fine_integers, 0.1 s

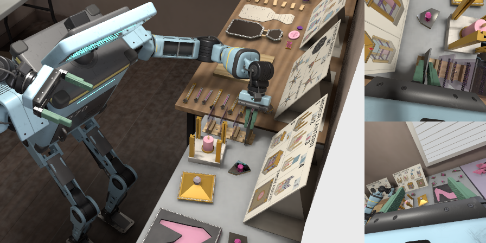R 403 -226 480, 86 40 -32, 36 -92 -17, 110. L 570 373 76, 13 -39 -91, -95 -31 0, 11. Base. Camera 1144 -700 1196, -47 56 -68, 77 64 0
40284,-22597,47974,-22845,-2889,-15713,11000,57019,37258,7601,23104,-16694,4984,1088,0,0,0

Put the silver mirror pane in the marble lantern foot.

40284,-22595,47975,-22844,-2890,-15713,11000,57027,37258,7628,23110,-16689,4991,14,10,-15,4
